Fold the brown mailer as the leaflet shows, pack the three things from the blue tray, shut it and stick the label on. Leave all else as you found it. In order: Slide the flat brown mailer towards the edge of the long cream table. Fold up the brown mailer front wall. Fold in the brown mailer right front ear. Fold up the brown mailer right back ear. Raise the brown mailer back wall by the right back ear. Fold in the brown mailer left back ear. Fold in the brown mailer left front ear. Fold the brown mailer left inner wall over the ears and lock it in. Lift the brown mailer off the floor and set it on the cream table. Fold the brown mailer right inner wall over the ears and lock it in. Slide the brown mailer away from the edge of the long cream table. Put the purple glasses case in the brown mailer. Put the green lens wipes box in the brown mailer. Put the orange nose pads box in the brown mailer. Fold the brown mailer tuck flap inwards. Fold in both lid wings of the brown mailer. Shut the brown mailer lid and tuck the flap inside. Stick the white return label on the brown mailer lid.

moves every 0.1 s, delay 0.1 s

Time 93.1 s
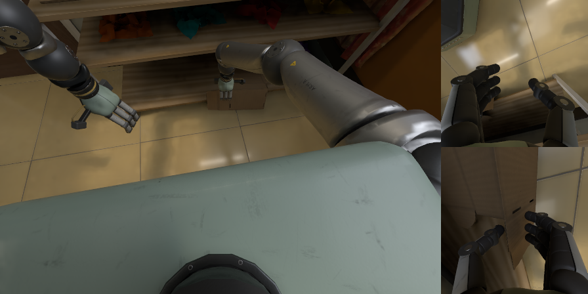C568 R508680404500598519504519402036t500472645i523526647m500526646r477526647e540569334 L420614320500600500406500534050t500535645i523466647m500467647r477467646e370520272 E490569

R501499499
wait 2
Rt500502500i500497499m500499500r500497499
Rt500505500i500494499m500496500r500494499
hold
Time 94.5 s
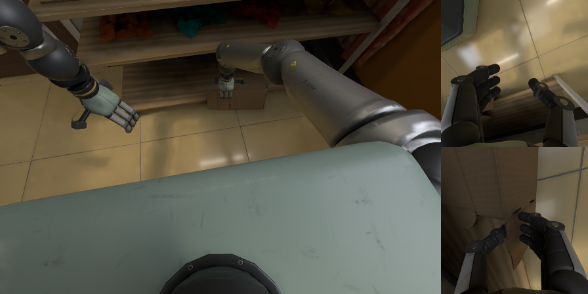C568 R509680404500598519504519402015t500484645i523515646m500516646r477515646e540569334 L420614320500600500406500534050t500535645i523466647m500467647r477467646e370520272 E490569

Rt500505500i500496500m500496500r500495500
Rt500505500i500495500m500496500r500495500
Rt500499500i500500501m500496500r500498500
Rt500499500i500501500m500495500r500501500
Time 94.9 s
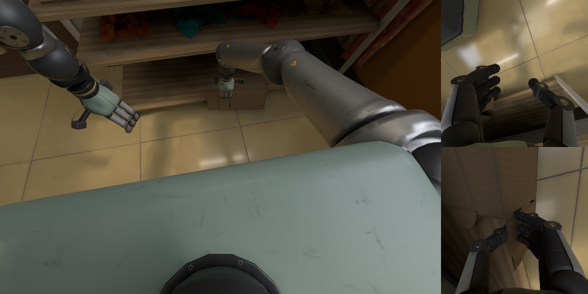C568 R509680404500598519504519402006t500488645i523511647m500512646r477511647e540569334 L420614320500600500406500534050t500535645i523466647m500467647r477467646e370520272 E490569

Rt500502499i500498499m500501500r500499499
Rt500507498i500496499m500500499r500497499
Rt500511496i500494498m500497498r500495498
Rt500512495i500493498m500495498r500493498
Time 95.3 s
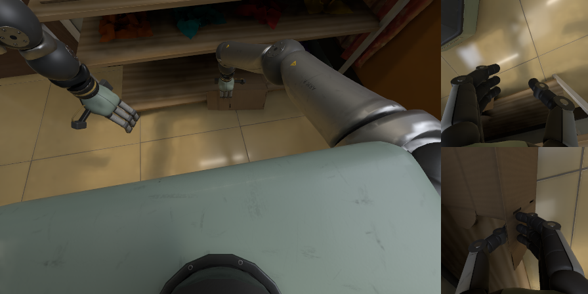C568 R509680404500598519504519402005t500488645i523511647m500511647r477510647e540569334 L420614320500600500406500534050t500535645i523466647m500467647r477467646e370520272 E490569

Ri500493497m500495498
hold
Rt500509496
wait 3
R500498500
hold
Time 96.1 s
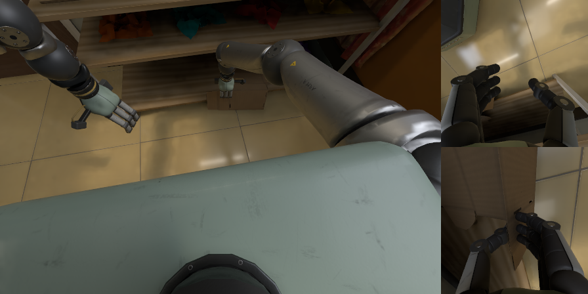C568 R509680404500598518504518402002t500490645i523511647m500510646r477510647e540569334 L420614320500600500406500534050t500535645i523466647m500467647r477467646e370520272 E490569

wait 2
R501498492498499500500t500514493i500490496m500493497r500491496
R503497482495499500500t500517491i500489495m500492497r500489495
R504497479494499500500m500492497
R504497478493499500500i500489496
